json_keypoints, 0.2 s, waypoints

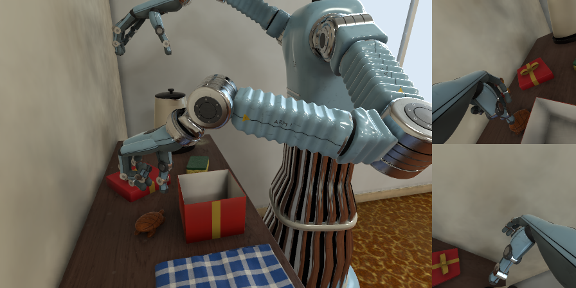R 558 88 1107, 0 0 -100, 100 0 0, 108, tips 16 23 126, 25 155 127, 7 155 127, -11 156 122, -28 156 103. L 504 362 852, 0 0 -100, -92 39 0, 28, tips 16 -49 128, 26 -93 127, 7 -93 127, -9 -63 72, -20 -61 63. Camera 360 820 1112, 0 -93 -36, -100 0 0
{"right": {"points": [557.8, 87.9, 1226.8, 493.7, 88.0, 1106.8, 621.7, 88.0, 1106.7], "thumb": [16.1, 22.8, 126.3], "index": [24.9, 155.3, 127.3], "middle": [6.5, 155.1, 127.3], "ring": [-11.4, 155.8, 122.5], "little": [-28.0, 155.9, 103.0]}, "left": {"points": [504.0, 361.8, 971.6, 481.9, 370.9, 851.6, 525.7, 352.2, 851.5], "thumb": [16.5, -49.3, 128.3], "index": [26.0, -93.3, 126.8], "middle": [6.6, -93.4, 126.7], "ring": [-9.2, -63.2, 71.7], "little": [-20.5, -60.9, 62.5]}}

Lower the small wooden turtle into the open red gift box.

{"right": {"points": [557.8, 88.1, 1226.8, 493.7, 88.2, 1106.8, 621.7, 88.2, 1106.7]}, "left": {"points": [504.3, 362.1, 970.1, 481.8, 371.4, 850.1, 526.4, 352.3, 850.1], "thumb": [15.7, -62.4, 127.8], "index": [26.5, -112.3, 127.3], "middle": [6.6, -113.4, 127.2], "ring": [-9.4, -63.2, 71.1], "little": [-20.0, -61.2, 62.2]}}
